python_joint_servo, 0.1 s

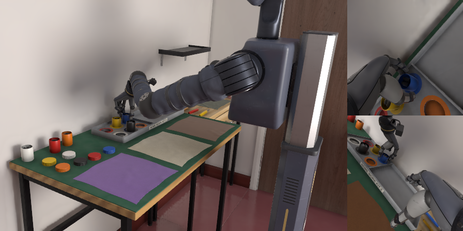R joints 70 84 -88 124 -133 28 -142, 496 -283 122, 27 12 -96, 87 41 29, 96, tips 15 -12 123, 21 106 124, 4 106 125, -13 107 122, -28 104 102. L joints 61 -2 -59 58 29 -66 34, 672 -70 48, -1 0 -100, -95 30 0, 53, tips 15 -13 124, 23 -80 125, 6 -80 125, -10 -41 63, -22 -39 56. Torso joints 650. Base. Camera -226 1129 541, 45 -84 -31, -87 -49 5
right.servo_j([1.229, 1.459, -1.534, 2.172, -2.314, 0.481, -2.478])
right.gripper.move(0.096)
right.move_thumb(0.015, -0.012, 0.123)
right.move_index(0.021, 0.106, 0.124)
right.move_middle(0.004, 0.106, 0.125)
right.move_ring(-0.013, 0.107, 0.122)
right.move_little(-0.028, 0.104, 0.102)
left.servo_j([1.058, -0.027, -1.037, 1.012, 0.506, -1.148, 0.596])
left.gripper.move(0.053)
left.move_thumb(0.015, -0.013, 0.124)
left.move_index(0.023, -0.080, 0.125)
left.move_middle(0.006, -0.080, 0.125)
left.move_ring(-0.010, -0.041, 0.063)
left.move_little(-0.022, -0.039, 0.056)
torso.move(0.650)
base.move(0.000, 0.000, 0.000)

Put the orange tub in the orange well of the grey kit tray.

left.gripper.move(0.052)
left.move_thumb(0.015, -0.014, 0.124)
left.move_index(0.023, -0.081, 0.125)
left.move_ring(-0.010, -0.041, 0.066)
left.move_little(-0.022, -0.039, 0.058)
